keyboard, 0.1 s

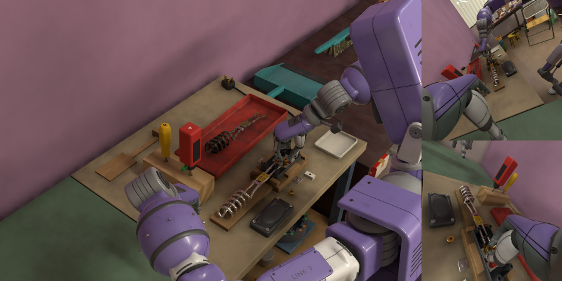R 230 1022 1152, -1 100 -1, -100 -1 0, 2, tips 13 34 124, 16 59 125, 6 45 62, -10 43 55. L -37 943 830, -1 100 1, -49 0 -87, 66, tips 15 8 124, 16 -102 125, 6 -43 74, -10 -40 66. Base. Camera 1926, 1 64 77, 100 -2 0

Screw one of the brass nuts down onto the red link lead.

R> s1 q2 x2 thumb -1 -2 1 index 0 1 1 L> x1
